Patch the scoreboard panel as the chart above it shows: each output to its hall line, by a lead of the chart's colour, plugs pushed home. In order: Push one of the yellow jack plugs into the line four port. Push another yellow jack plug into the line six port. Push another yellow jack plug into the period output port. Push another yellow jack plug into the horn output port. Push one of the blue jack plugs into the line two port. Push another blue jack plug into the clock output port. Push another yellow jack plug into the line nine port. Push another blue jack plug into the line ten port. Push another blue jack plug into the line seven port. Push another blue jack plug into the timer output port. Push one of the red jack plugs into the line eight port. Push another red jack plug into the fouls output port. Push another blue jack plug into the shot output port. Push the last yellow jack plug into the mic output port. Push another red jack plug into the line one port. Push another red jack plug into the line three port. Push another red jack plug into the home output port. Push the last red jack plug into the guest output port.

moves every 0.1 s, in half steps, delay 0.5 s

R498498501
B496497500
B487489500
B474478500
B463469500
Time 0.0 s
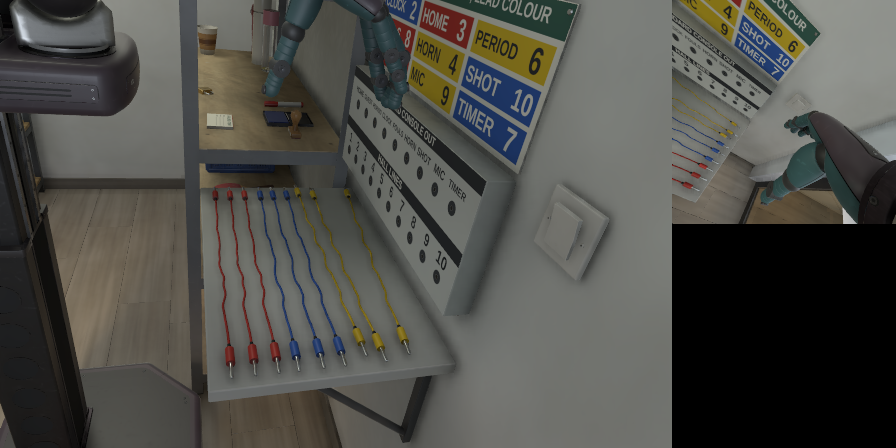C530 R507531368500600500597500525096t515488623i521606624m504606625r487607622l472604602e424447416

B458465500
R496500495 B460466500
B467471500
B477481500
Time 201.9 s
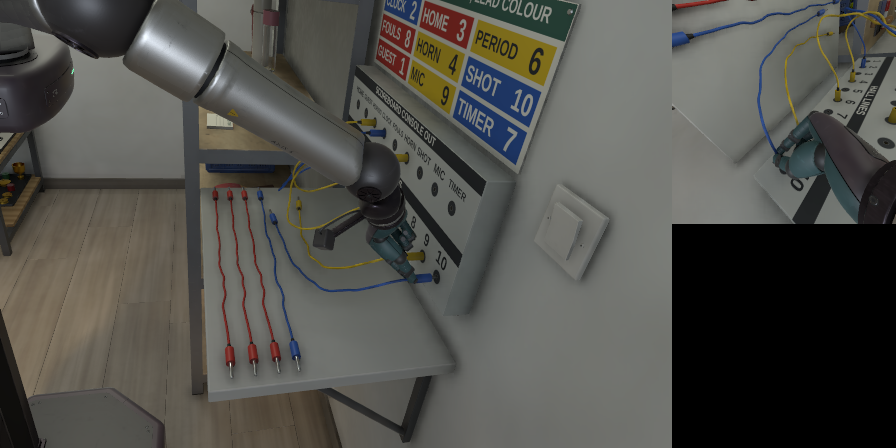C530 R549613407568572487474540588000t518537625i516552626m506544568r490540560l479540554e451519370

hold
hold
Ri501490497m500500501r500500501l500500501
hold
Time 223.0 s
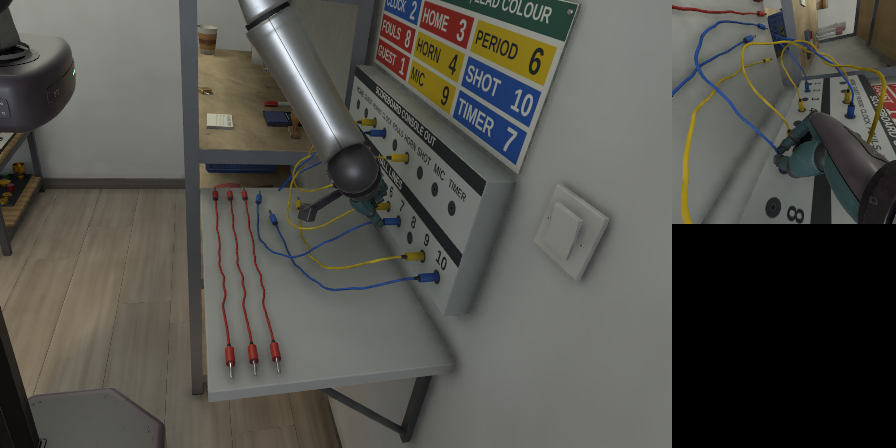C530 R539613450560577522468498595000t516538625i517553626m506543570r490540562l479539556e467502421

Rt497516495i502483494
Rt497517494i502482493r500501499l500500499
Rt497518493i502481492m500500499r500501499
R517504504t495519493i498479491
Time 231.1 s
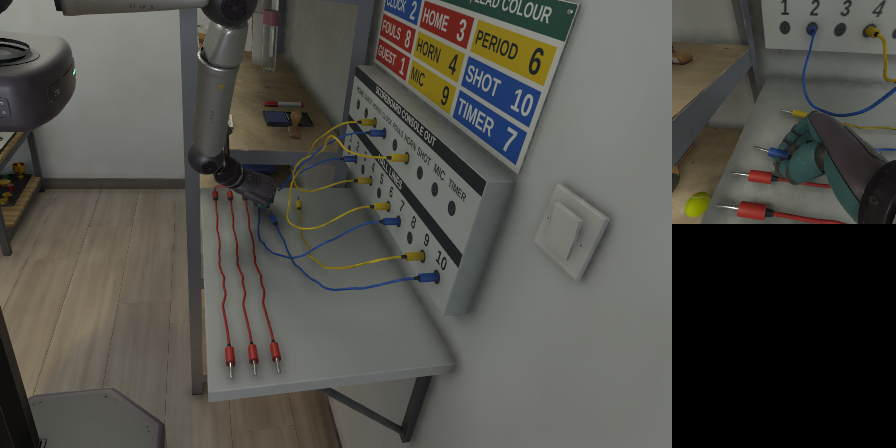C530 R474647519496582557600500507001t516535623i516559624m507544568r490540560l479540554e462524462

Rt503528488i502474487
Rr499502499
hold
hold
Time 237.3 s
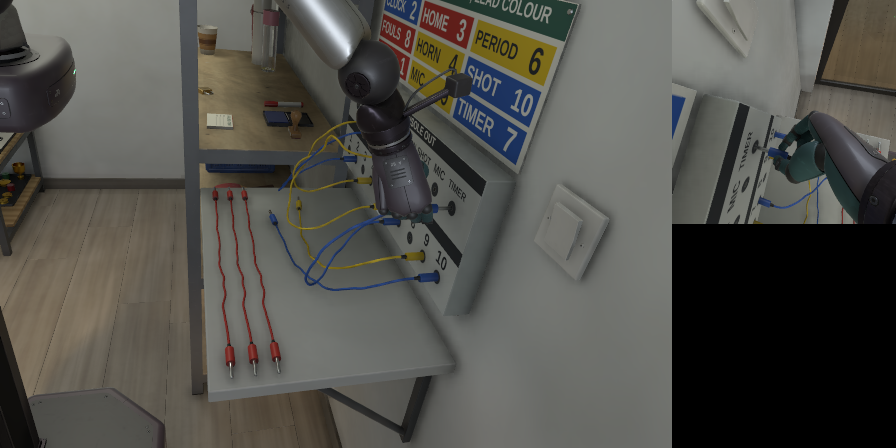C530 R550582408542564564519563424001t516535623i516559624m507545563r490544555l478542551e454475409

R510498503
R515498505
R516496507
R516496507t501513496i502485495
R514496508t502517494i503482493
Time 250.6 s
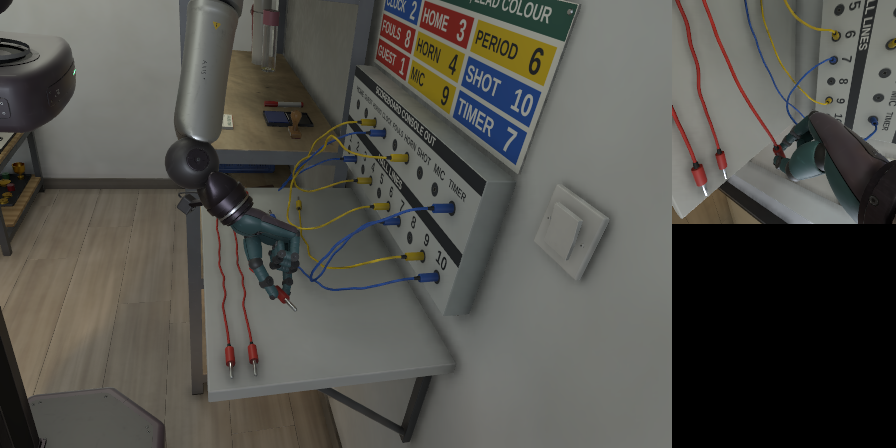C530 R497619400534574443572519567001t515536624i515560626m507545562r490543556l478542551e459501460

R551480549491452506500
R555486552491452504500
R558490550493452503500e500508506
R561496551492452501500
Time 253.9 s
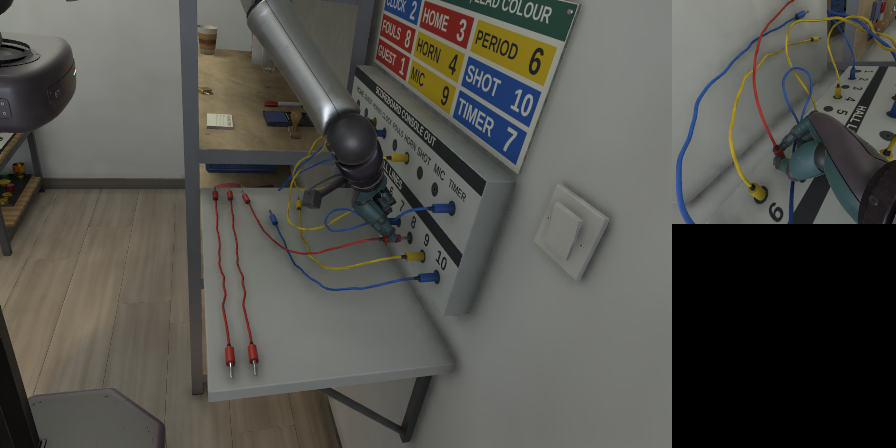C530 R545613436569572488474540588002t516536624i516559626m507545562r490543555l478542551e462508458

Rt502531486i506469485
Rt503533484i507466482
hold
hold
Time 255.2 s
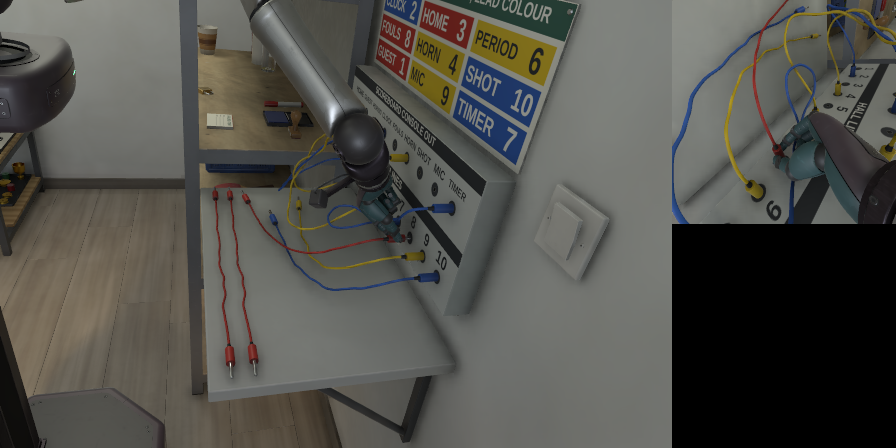C530 R546613436569572488474540588002t516535624i516561625m507542567r490541560l478541554e462509458

Rt500501500i500500501m500501501l500500502
Ri500499501
Rm500501500
R497498499i500498500m500500498
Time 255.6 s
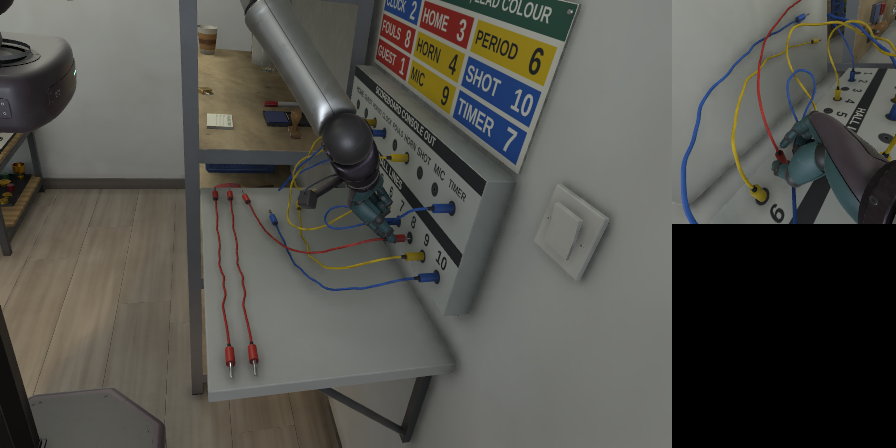C530 R541613435569571488474540588012t515528624i515566625m506543575r490540566l479540557e461506459

Rt500505500i501493499
Ri501493499l501499500
Ri500494500
Rt500504500i500496500
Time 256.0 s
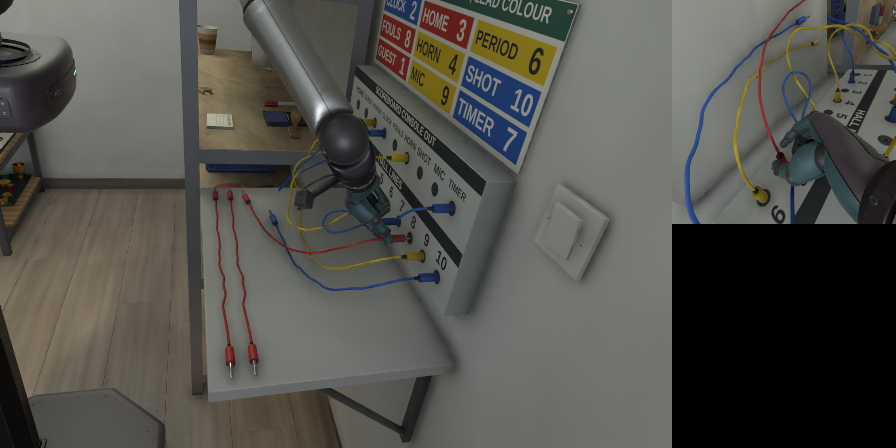C530 R541613435569571488474540588012t515529624i515566626m506544577r490540566l478540559e461506459

Rt500504500i500496500
Rt500504500i501494500
Rt500505500
Rt500505500i500499500
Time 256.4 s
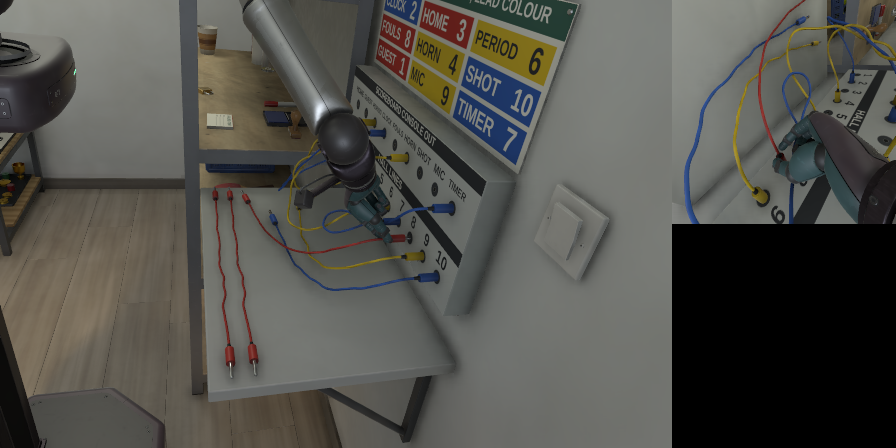C530 R541613435569571488474540588004t515533624i516559625m506544575r490540566l479539559e461506459

Rt500504499i501495498
Rt501511496i502487496m500500497r500500498l500501499
Rt501516494i503480493r500500497l500500497
Rt502518493i504479492m500500497
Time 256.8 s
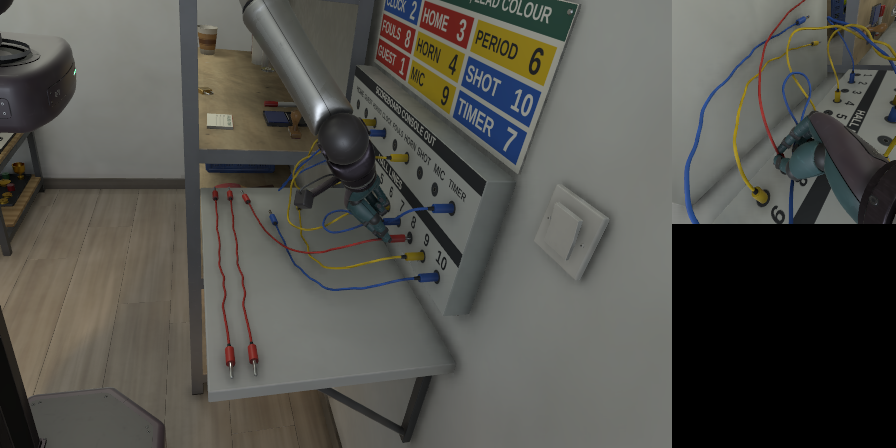C530 R541613435569571488474540588000t515537625i516555626m506544575r490540566l479539559e461506459

R502498499m500500497r500500497l501500497
R509498501t501517494i503482493m500500497r500500497
R518498502t501511497i502488496m500500497r500500497l500501498
R525498503t501509498i501491497m500500497
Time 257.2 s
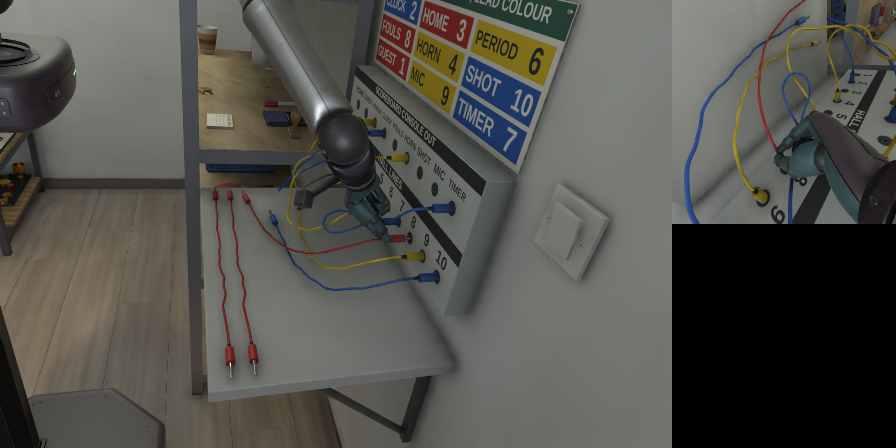C530 R541613435569571488474540588000t515539624i516554626m506544572r490540565l479539558e461506459

R532500505t500509497i498489496r499501498
R540502508
R544500509
Rm500500501r500501501l500500501
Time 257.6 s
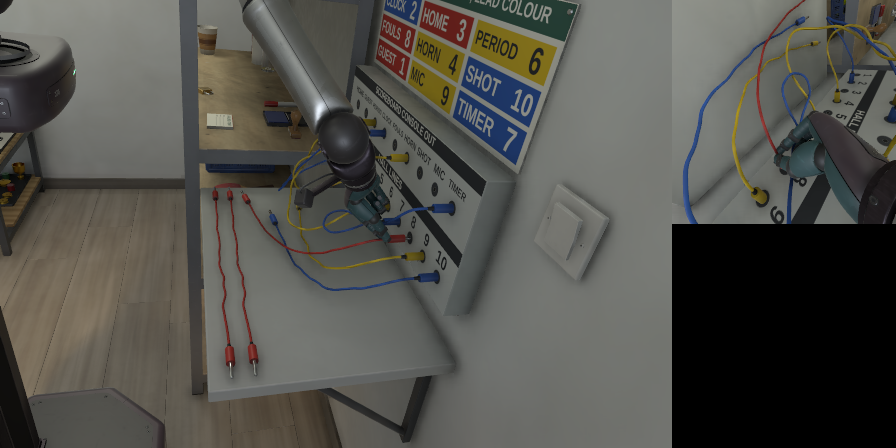C530 R541613436569572488474540588000t516539625i520553626m506544569r491540561l479540555e461506459

R542502507
hold
hold
hold
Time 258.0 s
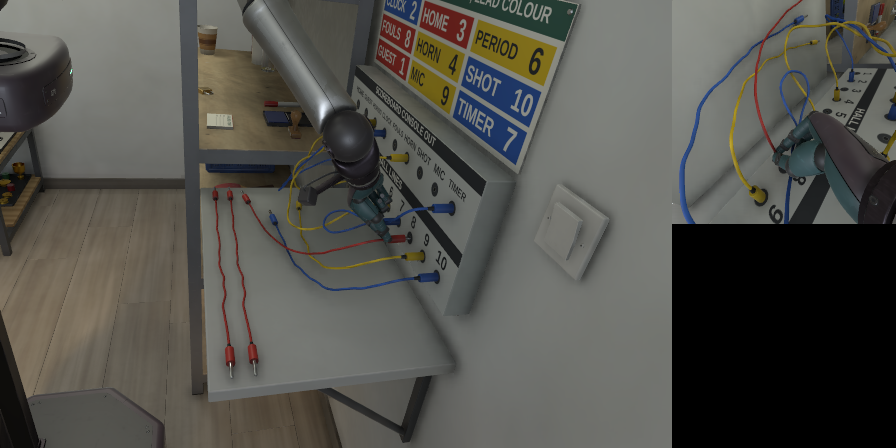C530 R542612436568573487474540588000t519539624i518553626m506544567r490541560l479540554e462508458

hold
hold
R514504497t498508498i501491497m500500501
R502502495t497504498i500496498m500500502r500500501l501500501
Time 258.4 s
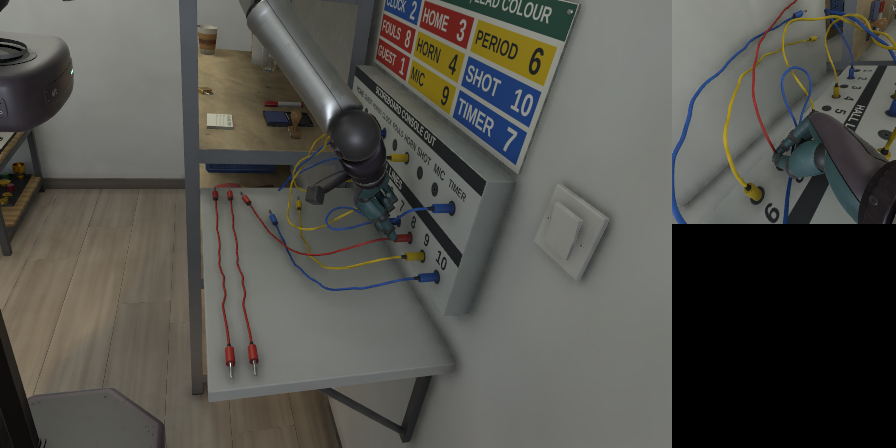C530 R545612437568572488474540588000t518539625i517552626m506544568r490541561l478540555e462508458

R486498492t497495500i499506500m500500504r500500502l501499503
R468492489t497489500i498513500m500500505l501498503
R447482480503502501500t498488500i498513499m500500504r500500502l500499503e487468511
R427474468506506504500t499492500i498511499r500500502e488462507
R419470448511510506500t500497500i499507499m500500501r500500502
R417474431516514509500i499505500m500499501
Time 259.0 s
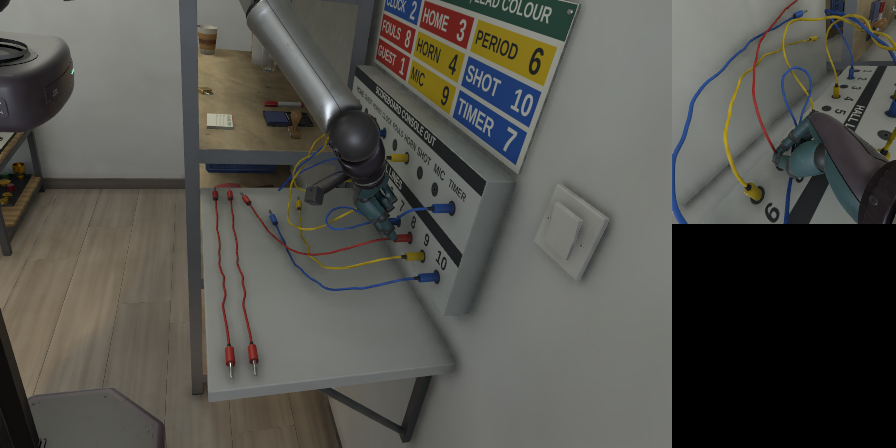C530 R544612436569572488474540588000t516537624i517556626m506544571r490541562l479539557e462507458

R418480422520520512500r500499501
R420486428523524515500t500504499i500502500m500499500r500499501
R421492456526526518500t501513497i502491498m500500497r500500499l500501499
R423494489528528521500t502523493i503480494r500500497l501500497
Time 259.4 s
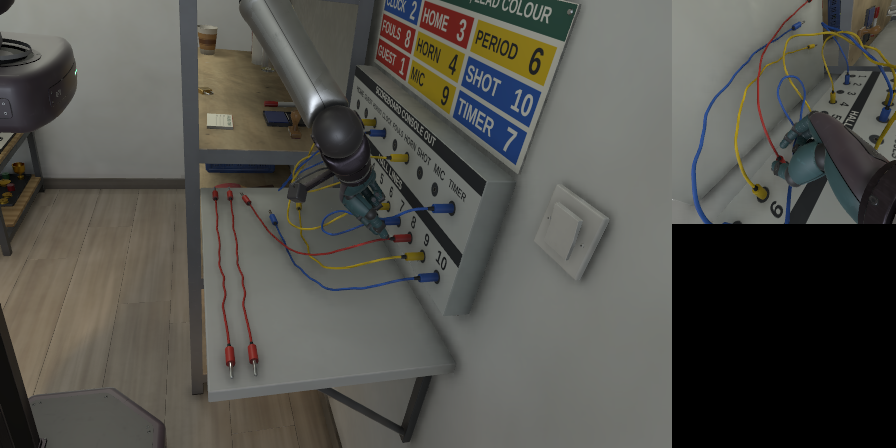C530 R535609432567573488476537590013t515527624i515567625m506544574r490541565l479539559e460501459

R425498529528530523500t500496501i500499501m500500499r500500501l500500501
R427498556528530523500t500500501i500500501r500500501l500500501
R427502578528530523500t498486503i498510503m500500502r500500502
R430502583528532523500t499492501m500500501e478474526
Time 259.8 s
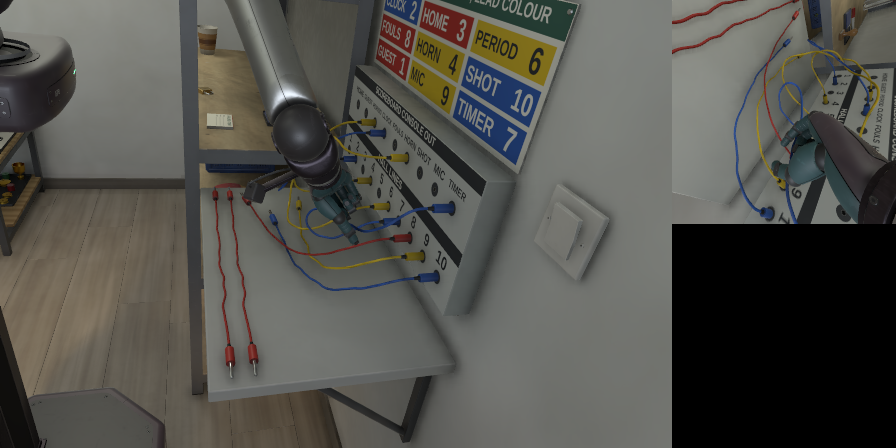C530 R521606420560579489486524596009t515531623i515567624m506543574r490540565l479539559e461495452

R431506587527532526500
R434508590527532526500
R435510592526532528500
R438512595526532528500
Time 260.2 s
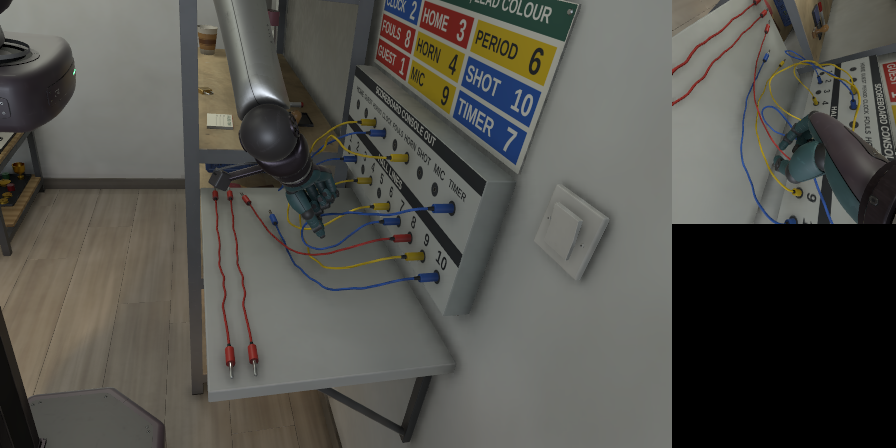C530 R508607428548588494501507600003t516535623i516562624m506544574r490540565l478539559e459490452

R441512596524530529500
R443516595524530529500e485494527
R446518598522530530500
R449520599523530532500
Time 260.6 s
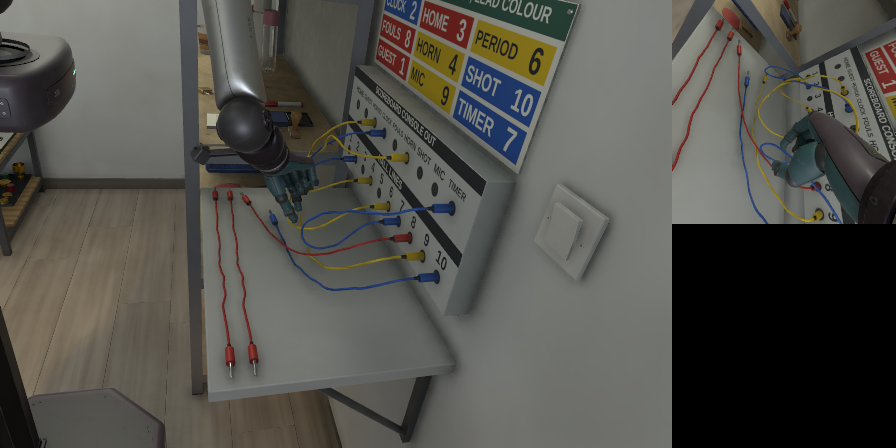C530 R496608443534594500520493598012t515528624i515566625m506544574r490540566l478539559e455486456

R451522601523530532500
R454524602521530532500
R456526603521530532500
R461528603521528532500e496522527
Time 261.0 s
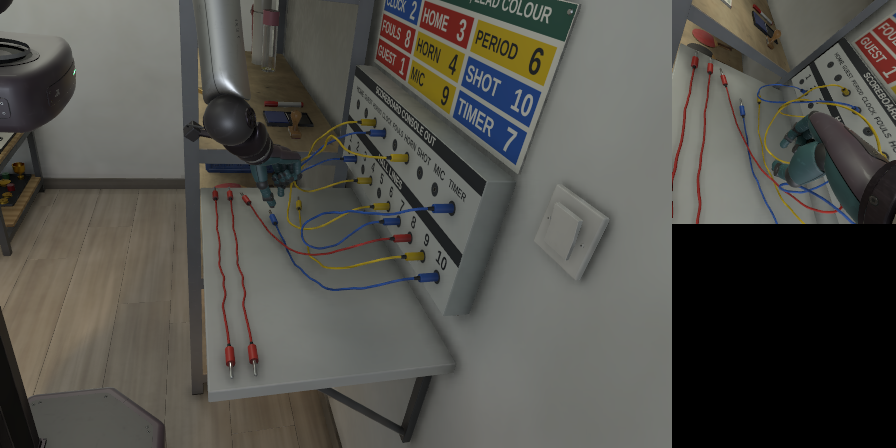C530 R486611460518598509539484591012t515528624i515566625m506544574r490540566l478539559e452485460

R465532604519528533500
R467534603520528535500
R472538603520528535500
R474540598519526533500
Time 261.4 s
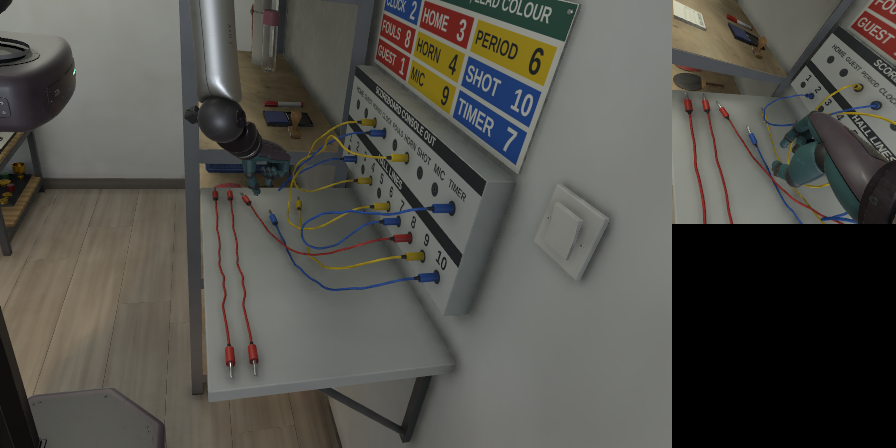C530 R477616481500598522560483578012t515528624i515566625m506544574r490540566l478539559e451486464

R478550588519526531500
R483560571516524530500
R487568550515520528500
R493568533513516523500e523578499
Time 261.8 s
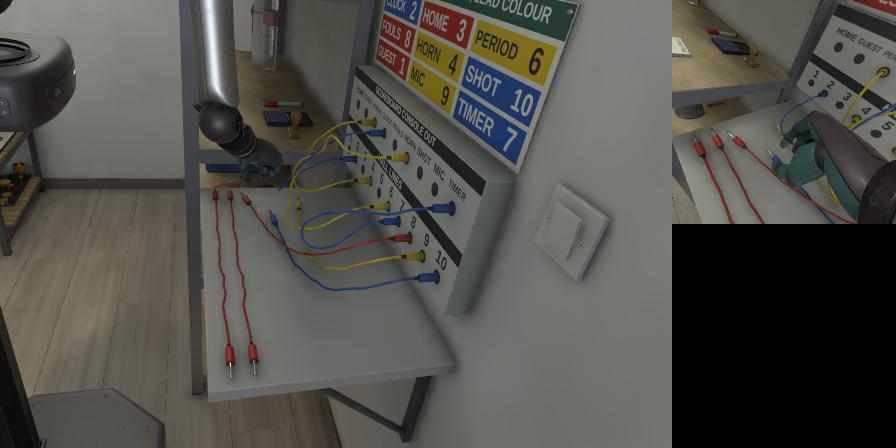C530 R472621497486594532573487567012t515528624i515566625m506544574r490540566l478539559e451491467

R498558516508512516500
R498544507506510510500
R499524503
hold
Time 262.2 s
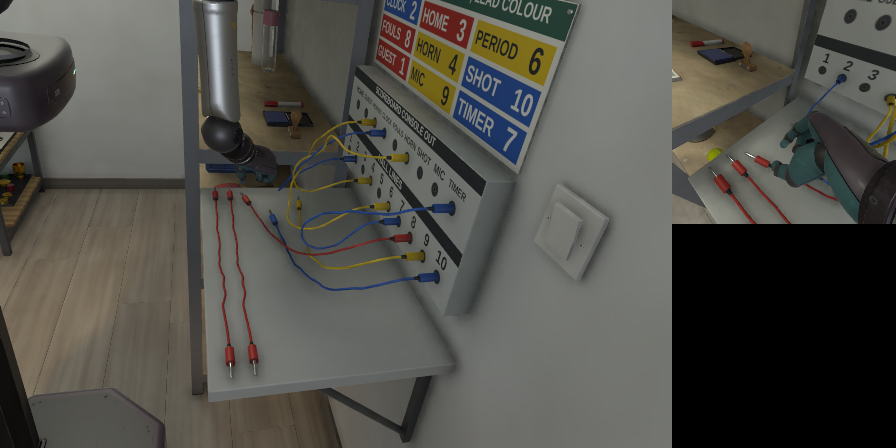C530 R469631511475586544583496556012t515528624i515566625m506544574r490540566l478539559e455502469

hold
hold
R495512504
R492524507
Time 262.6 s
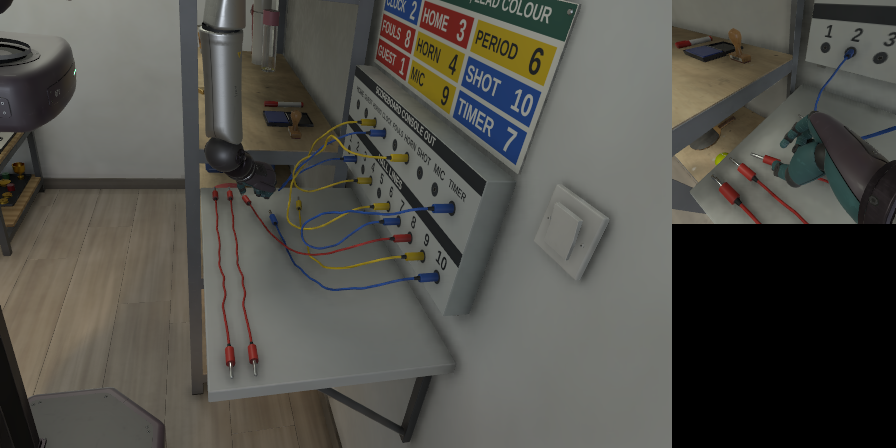C530 R468639513471582549587500550012t515528624i515566625m506544574r490540566l478539559e457511468

R489536511
R491536510
R494532507
R495522504
R496514500
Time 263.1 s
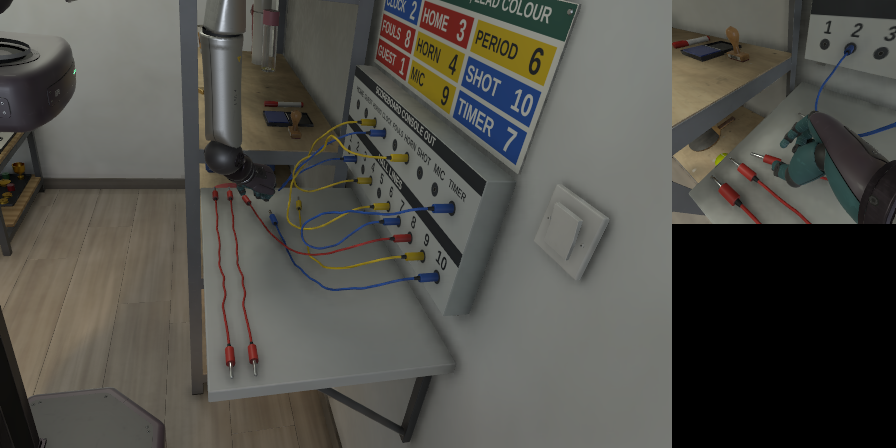C530 R468640514471582550587500550012t515528624i515566625m506544574r490540566l478539559e457513469

R497504499
hold
Rt499499501
hold
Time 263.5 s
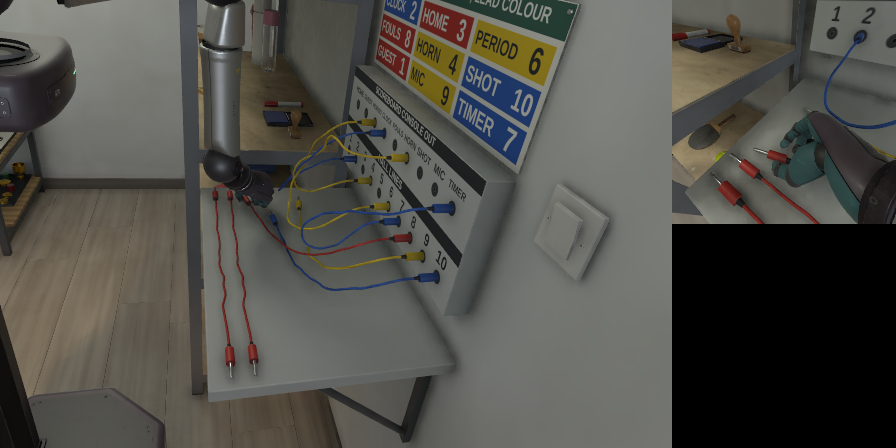C530 R467646516471582550587500550012t515528624i515566625m506544574r490540566l478539559e457519470

hold
Rt499505500i500497500
R497504499
Rt499505500i500496501
R499504498t499505500i501496501
Rt499506500i501495500
Rt499506500i501493500
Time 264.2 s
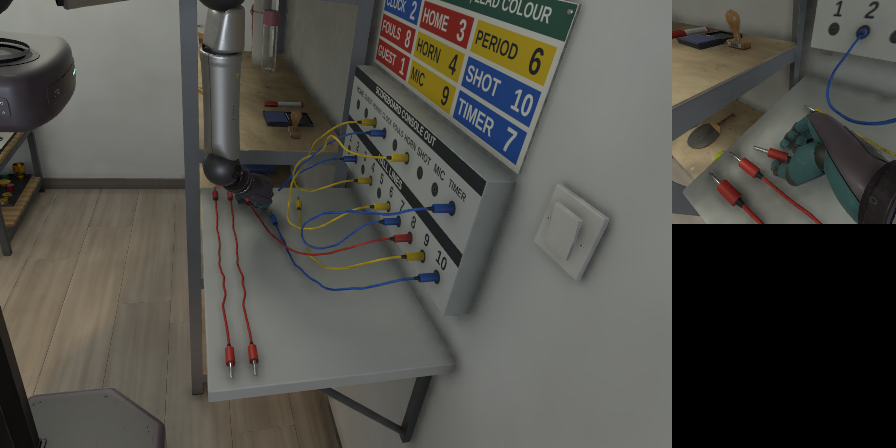C530 R467647516471582550587500550012t516528625i515566625m506544574r490540566l478539559e457519470

Rt498502499i500496499
Rt499514495i502486495m500500499r500500499
Rt501526488i504475488m500500497r500500497l501500497
Rt502535483i506469483
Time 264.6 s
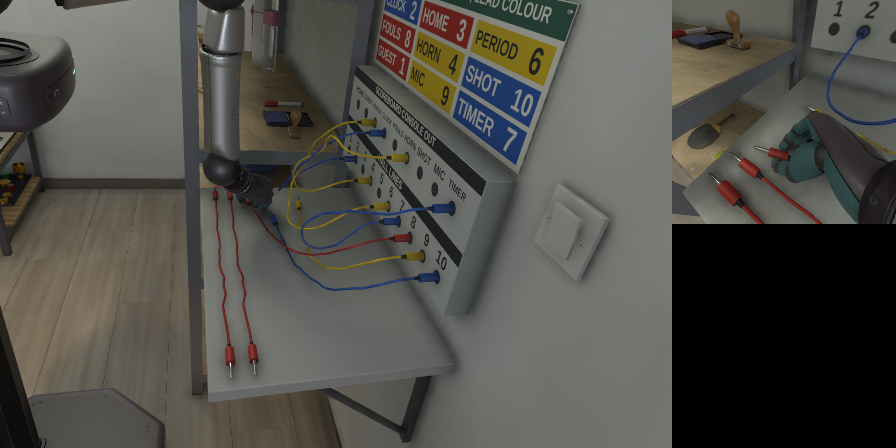C530 R467647516471582550587500550005t517533625i516561626m506544574r490540566l478539559e457520470

Rm500500497r500500497
Rm500500497r500500497l501501498
Rm500500497l501501498
Rm500500497r500500497l500500498
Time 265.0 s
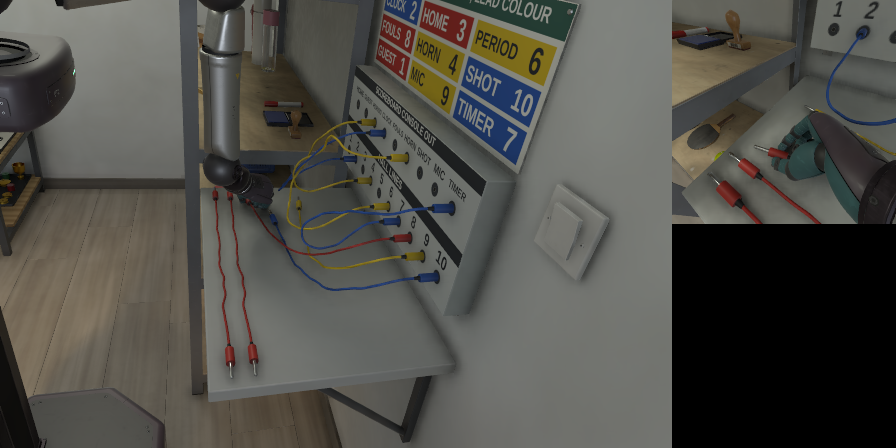C530 R467647516471582550587500550002t517534625i516558626m506544574r490540565l478539559e457520470

Rm500500497l500500498
Rm500500497r500501497l500500498
R499494496498502501500
R498478494m500500497l500501498
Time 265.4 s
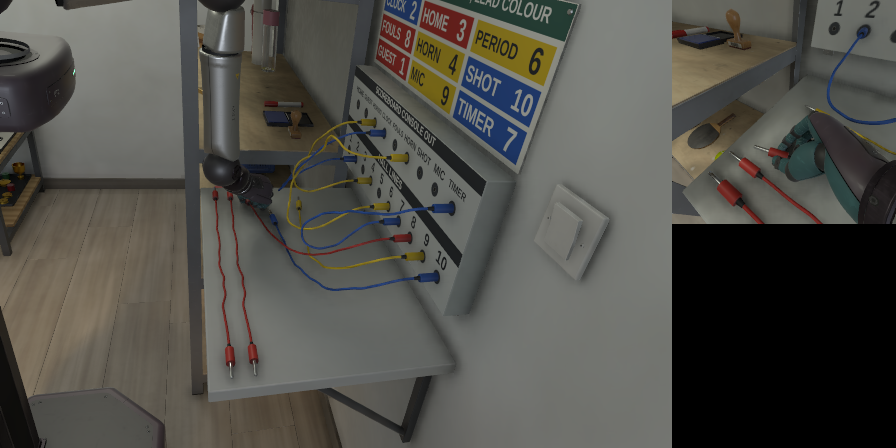C530 R467647516471582550587500550001t517535624i516557625m506544568r490540560l479540554e457520470

R497454493498508505500r499501498
R494430491497514508500t502527489i504476489m500501498
R494416485496522512500t502519493i503484493m500501498l500501499e487410494
R495410481493528516500t502516495i502486495r500501499e480400493
R496410474493536520500r500502499e476398488
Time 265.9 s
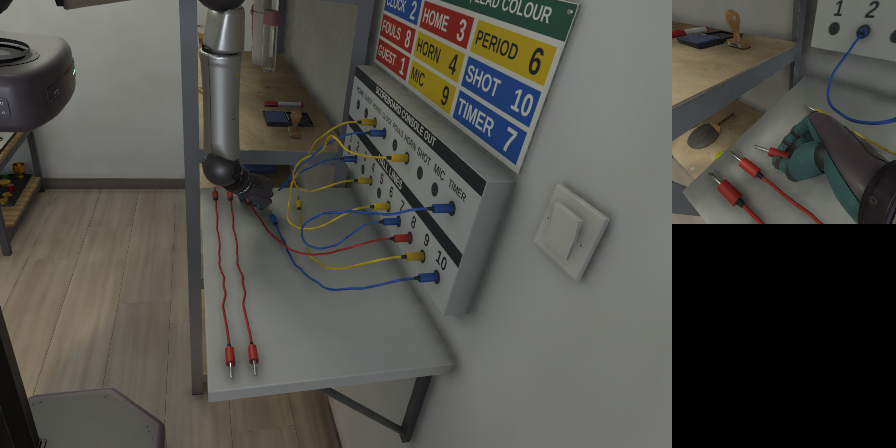C530 R467647516471582549587501549001t516535624i516558625m507544565r490541558l479540552e457519470

R499414470492540523500e471396486
R503420464492542523500e470404479
R511426461492542523500i502484494e469410476
R519432456493544520500t502517494i502482493e471418470
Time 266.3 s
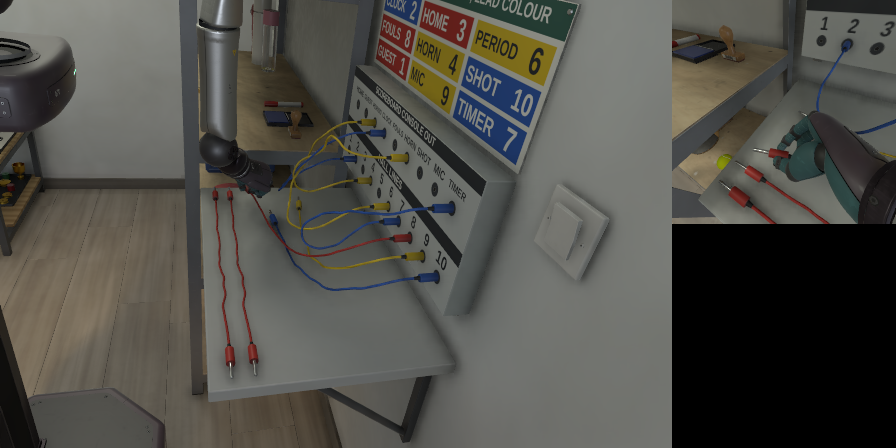C530 R466634514472582551592507539002t515535624i517559625m507545562r490542556l478542551e455505469

R528434450493544520500t503516494i502484494e474424465
R533438446495544519500e474428461
R538440444497544519500
R541442441497546519500
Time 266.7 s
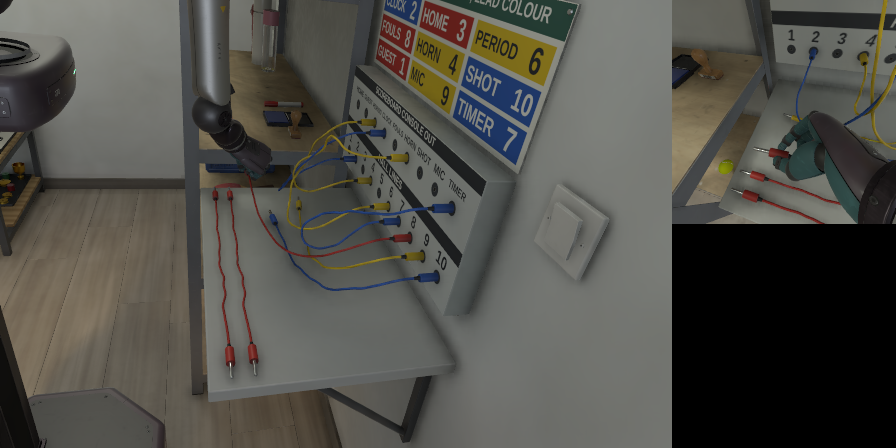C530 R467619509474581553597522513002t516535625i516559626m507545562r490543555l478542551e451488466

R542442438496546517500
R544442438497546514500
R546442437499548513500
R548440436500548511500
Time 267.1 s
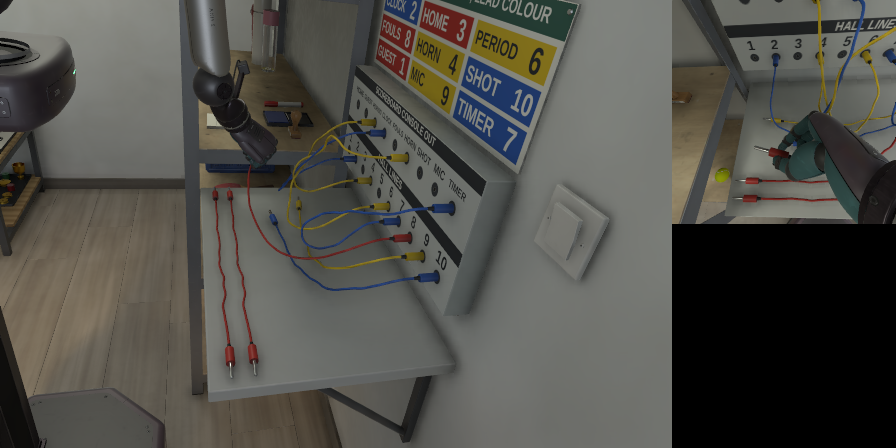C530 R473610501479580557594532490002t517535624i516559626m507545562r490543555l478542551e446475460

R550440435500548511500
R551440433501548508500
R552440435502548506500
R553442432503548503500
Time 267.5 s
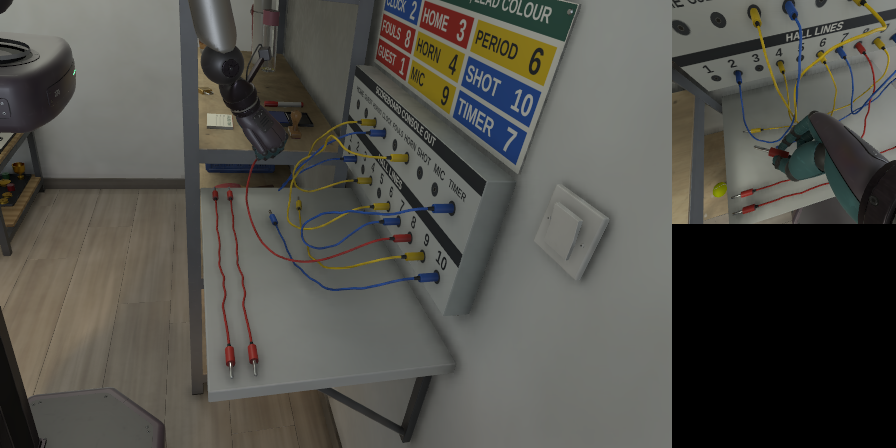C530 R481601491488579560585539465002t517535624i516559626m507545562r490543555l478542551e441466454

R555442431503548501500
R558446434504548500500
R560450440504546499500
R567460452505544496500
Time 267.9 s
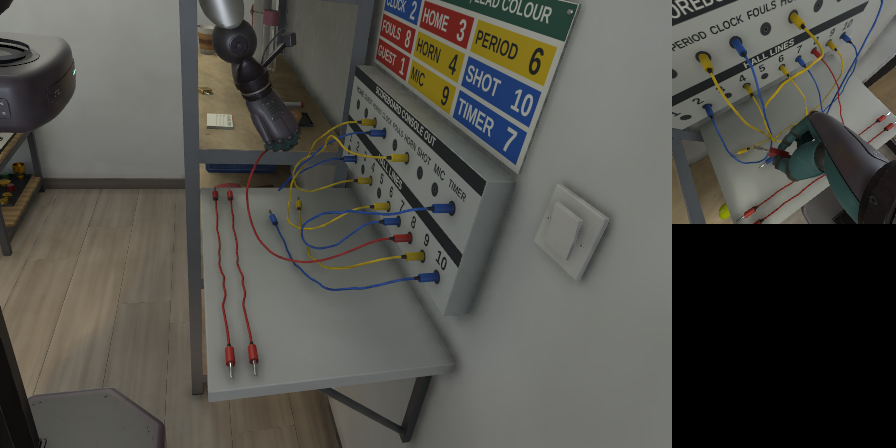C530 R490591481501578562569544443001t517535624i516559626m507545562r490543555l478542551e434459451

R573474467505542496500
R583490487504538494500
R590504506503536492500
R590514516502530493500
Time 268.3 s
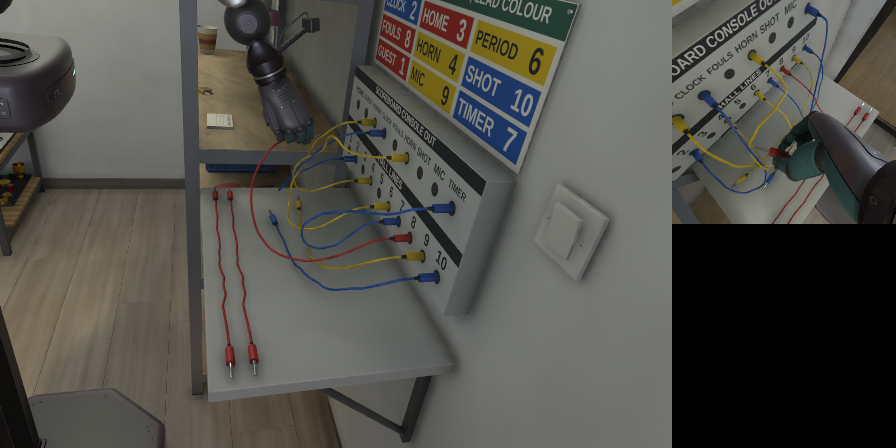C530 R500582470518577561551546427001t517535624i516559626m507545562r490543555l478542551e429455452

R585516520502528493500
R569514516502522495500t500516495
R552510512502516495500
R532506505501510497500
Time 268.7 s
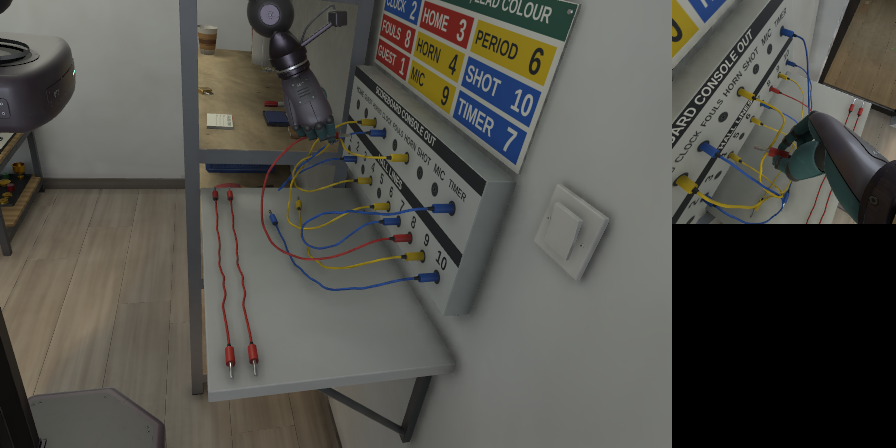C530 R515579466534575557534547418001t517535624i516559626m507545562r490543555l478542551e429460461

R515502500501506497500i503483494
Rt501516494
hold
hold
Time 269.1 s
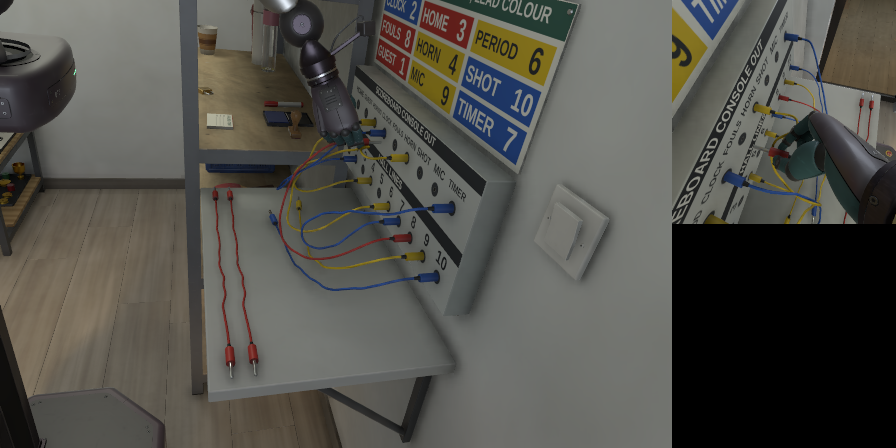C530 R528581470544573552524547415002t516535624i516559626m507545562r490543555l478542551e433470471

hold
hold
R499500496
R500500494
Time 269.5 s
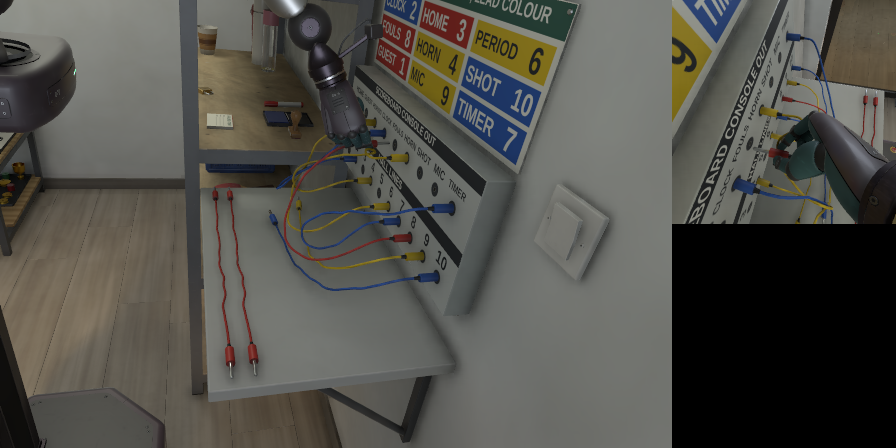C530 R530582470546572552522547414001t515535624i517559626m507545562r490543555l478542551e434472473

hold
hold
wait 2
R499498498499506503500e500504506
R502496499500512504500e497512519
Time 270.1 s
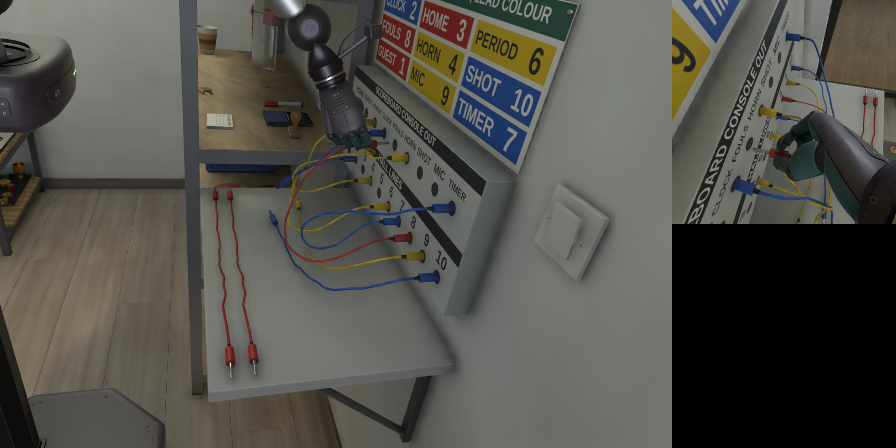C530 R530582470546572551522547414001t515535624i517559626m507545562r490543555l478542551e434472472

R503496501498516507500
R503494501498514505500
R503496501
R499498498501504502500
hold
